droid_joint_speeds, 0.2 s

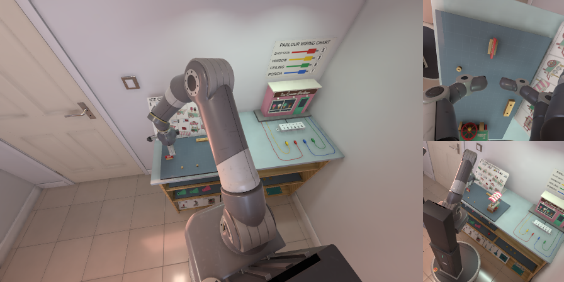R joints 2 41 24 103 -43 45 33, 607 149 123, 8 -3 -100, 99 -7 8, 20, tips 0 -23 158, 30 123 159, 0 21 160, -30 117 163. Torso joints 869. Base. Head -21 52. Camera 10 129 882, 58 -23 -78, -36 -93 0

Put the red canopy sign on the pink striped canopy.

[-0.43, 0.36, -0.28, -0.19, -0.01, -0.32, 0.90, 0.87, 0.000, 0.000, 0.000, 0.000, 0.000, 0.000, 0.000, 0.000, 0.000, 0.000, -0.007, 0.006, 0.002, 0.000, 0.000, 0.00, 0.00, 0.00]
